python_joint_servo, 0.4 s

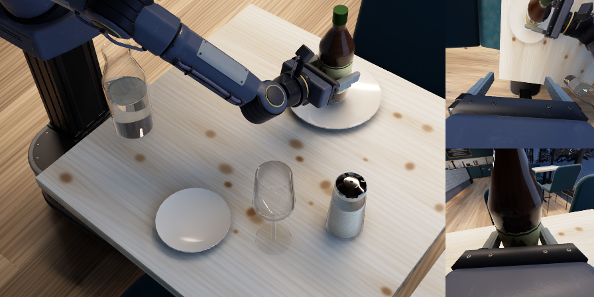R joints 0 87 8 47 64 53 53, 662 105 833, 18 95 -26, 98 -19 0, 69. L joints -18 30 -2 85 -19 72 24, 497 133 1047, 0 0 -100, 0 -100 0, 110. Torso joints 524. Camera 1107 -783 1783, -42 47 -78, 79 61 -6
right.servo_j([0.009, 1.526, 0.136, 0.827, 1.115, 0.924, 0.922])
right.gripper.move(0.069)
left.servo_j([-0.319, 0.525, -0.033, 1.479, -0.337, 1.257, 0.413])
left.gripper.move(0.110)
torso.move(0.524)

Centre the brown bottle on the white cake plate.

right.servo_j([0.006, 1.574, 0.133, 0.772, 1.107, 0.937, 0.927])
right.gripper.move(0.059)
left.servo_j([-0.318, 0.525, -0.033, 1.481, -0.336, 1.256, 0.413])
